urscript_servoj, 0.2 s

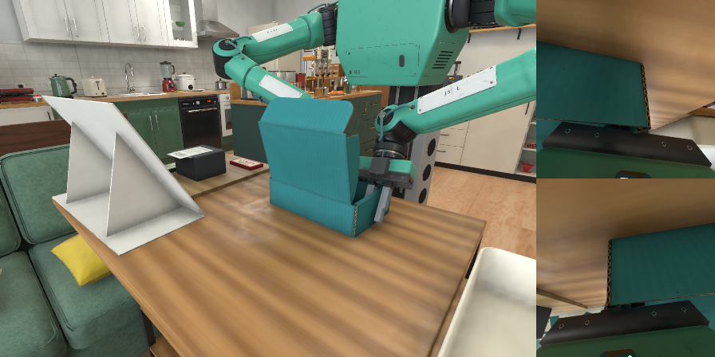R joints 75 15 -119 111 -154 77 -69, 489 2 23, 59 5 -81, -12 99 -2, 14. L joints 73 45 -122 125 17 -80 113, 465 226 24, 57 16 -81, -18 98 8, 16. Torso joints 703. Base. Camera 957 504 303, -58 -74 -35, -78 62 -2
servoj([1.3034, 0.2566, -2.0856, 1.9361, -2.6937, 1.3436, -1.2012]) # right
rq_move(221) # right
servoj([1.2738, 0.7768, -2.1309, 2.1779, 0.2971, -1.3890, 1.9745]) # left
rq_move(217) # left
set_torso([0.703])
set_base([0.000, 0.000, 0.0000])

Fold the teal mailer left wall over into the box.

servoj([1.3259, 0.2577, -2.0723, 1.9746, -2.6688, 1.3853, -1.1978]) # right
rq_move(185) # right
servoj([1.2357, 0.7393, -2.1421, 2.1396, 0.2429, -1.4426, 2.0161]) # left
rq_move(229) # left
set_torso([0.700])
set_base([0.000, 0.000, 0.0003])
